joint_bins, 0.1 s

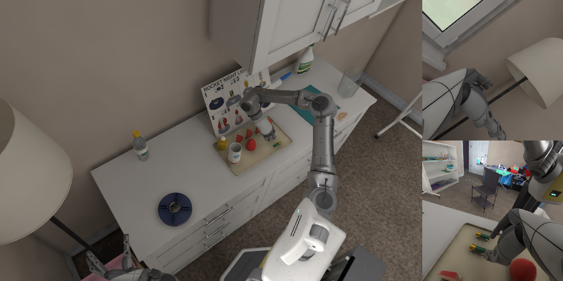R joints 105 80 -124 83 -59 106 38, 462 -490 76, -10 -34 -94, -93 36 -3, 17, tips 15 27 134, 17 73 135, 7 47 80, -11 44 71. L joints 14 126 -33 143 -15 -65 -136, 546 405 320, 94 -35 5, -34 -94 -3, 104, tips 9 10 133, 25 -112 135, 7 -113 135, -11 -113 131. Torso joints 559. Base. Camera 139 393 1333, 35 -43 -83, -76 -65 2

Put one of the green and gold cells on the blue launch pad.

127 127 128 128 126 128 126 41 128 128 128 128 128 128 128 128 128 128 128 128 128 128 128 128 128 128 128 255 128 128 128 128 128 128 128 128 128 128 128 128 128 128 128 128
